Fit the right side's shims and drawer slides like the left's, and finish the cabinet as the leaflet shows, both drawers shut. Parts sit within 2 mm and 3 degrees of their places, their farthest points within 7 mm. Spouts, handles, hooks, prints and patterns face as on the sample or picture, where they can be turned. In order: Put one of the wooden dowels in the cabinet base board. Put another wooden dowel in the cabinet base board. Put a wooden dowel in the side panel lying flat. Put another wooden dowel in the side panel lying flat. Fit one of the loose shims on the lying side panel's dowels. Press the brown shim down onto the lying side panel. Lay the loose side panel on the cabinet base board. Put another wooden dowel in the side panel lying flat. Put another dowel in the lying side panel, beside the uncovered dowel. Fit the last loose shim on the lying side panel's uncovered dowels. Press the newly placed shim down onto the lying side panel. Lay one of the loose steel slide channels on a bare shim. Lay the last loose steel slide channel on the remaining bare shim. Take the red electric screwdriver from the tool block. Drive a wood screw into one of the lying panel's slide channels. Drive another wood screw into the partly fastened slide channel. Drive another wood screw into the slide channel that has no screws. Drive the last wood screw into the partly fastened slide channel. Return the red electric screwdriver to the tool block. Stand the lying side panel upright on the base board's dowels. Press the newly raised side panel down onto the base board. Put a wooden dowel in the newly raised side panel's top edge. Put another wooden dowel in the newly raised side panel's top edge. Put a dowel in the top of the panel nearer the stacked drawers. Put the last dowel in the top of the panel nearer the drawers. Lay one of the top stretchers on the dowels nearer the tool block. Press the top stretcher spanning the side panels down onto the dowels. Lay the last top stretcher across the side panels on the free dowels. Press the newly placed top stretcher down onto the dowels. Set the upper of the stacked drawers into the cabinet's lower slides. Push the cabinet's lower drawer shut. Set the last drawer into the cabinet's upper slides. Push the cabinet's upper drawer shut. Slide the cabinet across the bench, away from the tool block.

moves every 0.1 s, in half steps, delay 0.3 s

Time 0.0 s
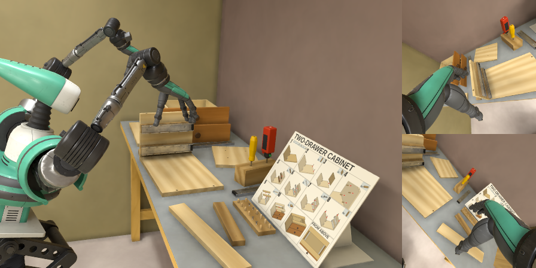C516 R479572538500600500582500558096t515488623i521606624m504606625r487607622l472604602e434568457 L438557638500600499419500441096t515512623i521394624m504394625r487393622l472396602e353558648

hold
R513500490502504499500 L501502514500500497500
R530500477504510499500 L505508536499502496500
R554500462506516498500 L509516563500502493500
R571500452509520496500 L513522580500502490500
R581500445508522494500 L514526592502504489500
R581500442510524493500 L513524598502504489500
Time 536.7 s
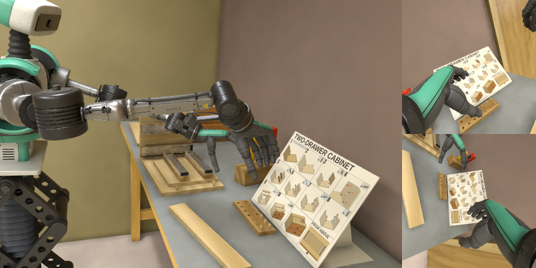C516 R536579463537592490539495592064t514507624i521586626m504586625r487587622l472589609e430544438 L527602537550581468414550494085t516502624i521401625m504402625r488402622l472404606e419573609

L447530589512488519500t500495500i501500500m500501500r500505500l500504501e473498575
L447528589510488520500t501483499i500505500m500502500r500503500l500502500e471492572
L450528590510488520500t500498500i500503500m500503500r500502500e469494566
L448530591510488520500t500493500i500506500m500505500e467494562
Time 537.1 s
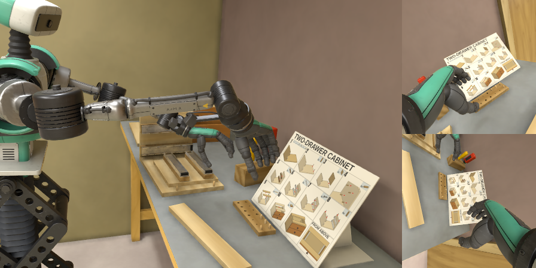C516 R536578464537592490539495592064t514507624i521586626m504586625r487587622l472589609e430544438 L517608555542588477409541489061t515490624i521415626m504415625r488416621l472414609e414574624

L448530591508488521500t500507500i500501500r500501500e464492559
L448528591507486520500t500505500m500501500e465490556
L448528591507486520500
L448530591508488521500
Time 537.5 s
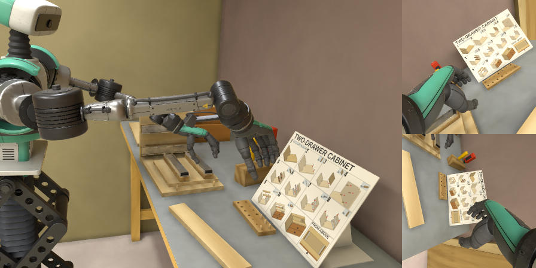C516 R536578464537592490539495592064t514507624i521586626m504586625r487587622l472589609e430544438 L506614574532594486406530483050t515483624i521419626m504418625r488417621l472415609e407572638

L451528591508488521500
L451530591507488522500
L450530590506488521500e458486541
L450528590506488521500
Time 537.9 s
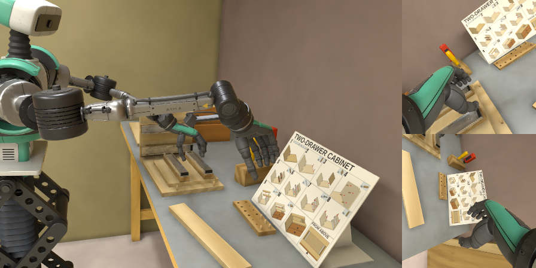C516 R536578464537592490539495592064t514507624i521586626m504586625r487587622l472589609e430544438 L496620593520598494405518476055t515488624i521418626m504418625r488417621l472415609e399571648

L451528589506488521500
L459530573505490516500
L473532550503492510500
L486522525502496506500
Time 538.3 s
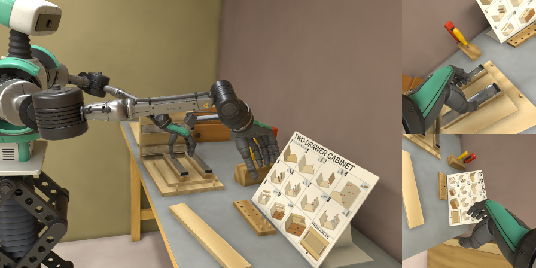C516 R536578464537592490539495592064t514507624i521586626m504586625r487587622l472589609e430544438 L485627611505600498405505468055t515488624i521418626m504418625r488417621l472415609e390569656

L494510509
hold
hold
L502514499
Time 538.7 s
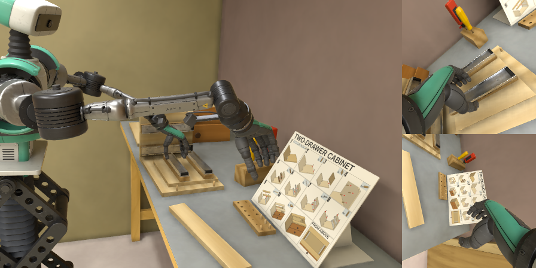C516 R536578464537592489539495592064t514507624i521586626m504586625r487587622l472589609e430544438 L481631618500600500406500465055t515488624i521418626m504418625r488417621l472415609e387570658

L502528499
L502536499
L502532499
L500530500e504504495
L500524500
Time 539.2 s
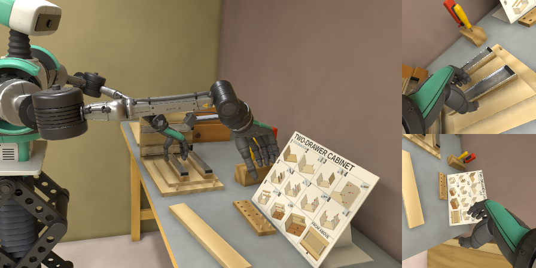C516 R536578464537592489539495592064t514507624i521586626m504586625r487587622l472589609e430544438 L481635618500600500406500465055t515488624i521418626m504418625r488417621l472415609e387572657

L500518500
L500516500
L500510500
hold
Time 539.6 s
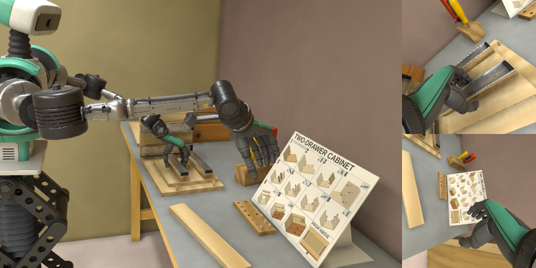C516 R536578464537592489539495592064t514507624i521586626m504586625r487587622l472589609e430544438 L481641618500600500406500465055t515488624i521418626m504418625r488417621l472415609e388573656

hold
hold
Lt500495500i500505500m500505500r500505500l500506500
hold
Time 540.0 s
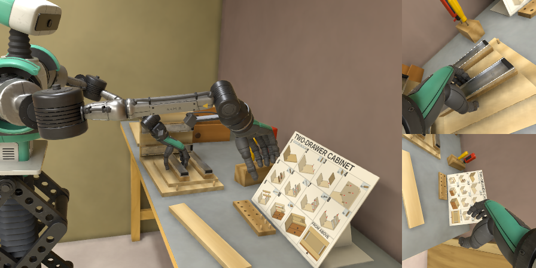C516 R536578464537592489539495592064t514507624i521586626m504586625r487587622l472589609e430544438 L481643618500600500406500465055t515488624i521418626m504418625r488417621l472415609e388574656

Lt500495500i500505500m500505500r500505500l500505500
Lt500496500i500506500m500505500r500505500l500505500
Lt500496500i500506500m500505500r500505500l500506500
Lt500496500i500506500m500505500r500505500l500505500
Lt500496500i500501500m500505500r500505500l500505500
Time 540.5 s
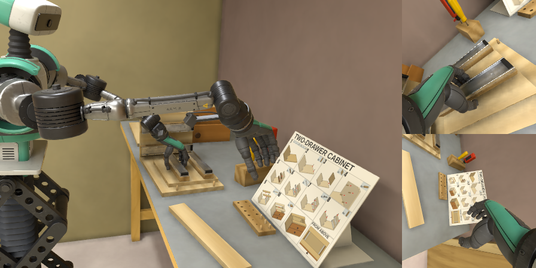C516 R536578464537592489539495592064t514507624i521586626m504586625r487587622l472589609e430544438 L481643618500600500406500465043t515483624i521425626m504424625r488424622l472422609e388574656

Lt500496500m500500499r500505500l500505500
Lt501485497i500510498m500504499r500502500
Lt503469490i500519495m500509497r500504499
Lt505457482i499525492m500514496r500507498l501503500
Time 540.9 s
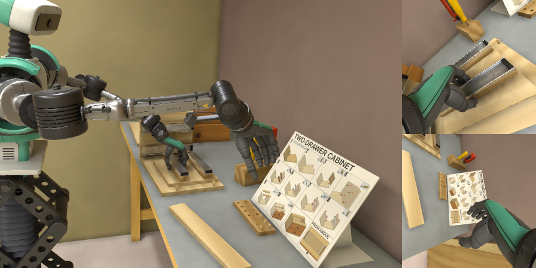C516 R536578464537592489539495592064t514507624i521586626m504586625r487587622l472589609e430544438 L481643618500600500406501465038t515480625i521427626m504428626r488428622l472429609e388574656

hold
Lt504458481i499526491m500514495
hold
hold
L500492503498494504500
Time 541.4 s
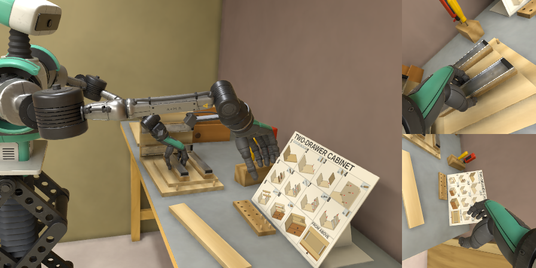C516 R536578464537592489539495592064t514507624i521586626m504586625r487587622l472589609e430544438 L481643618500600500406500465034t515477624i521429625m504428625r487428622l472430609e388574656

L501486502496490511500
L504478502495486514500
L506470501492482516500
L504466502490478520500
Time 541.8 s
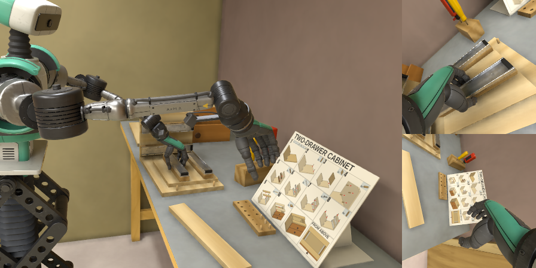C516 R536578464537592489539495592064t514507624i521586626m504586625r487587622l472589609e430544438 L481642618497600499407496463034t515478624i521429625m504429625r487429622l472431609e389573655

L504458502488476521500
L504458499487474522500t506457481i499525492m501513496l500503500
L504462499487474522500
L503466498487476522500
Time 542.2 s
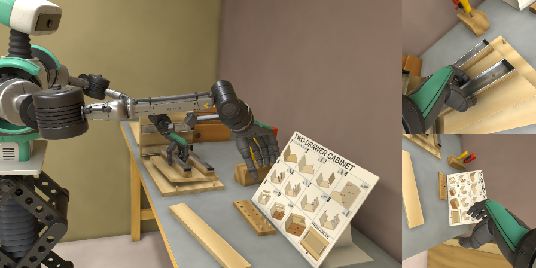C516 R536578464537592489539495592064t514507624i521586626m504586625r487587622l472589609e430544438 L481636618483598489416480450034t514478624i521430625m504429625r487428622l472431609e393571653

L503466498486476521500
L503466498483476520500l500504499
L502468496483476520500
L504470495483476518500
